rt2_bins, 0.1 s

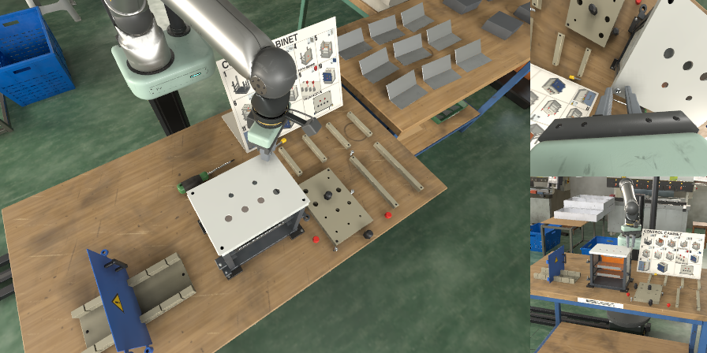R 647 113 235, 0 0 -100, 55 -83 0, 22. Base. Camera 935 -81 750, -40 26 -88, 52 86 2

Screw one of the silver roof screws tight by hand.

0 128 128 128 128 128 171 203 128 128 128
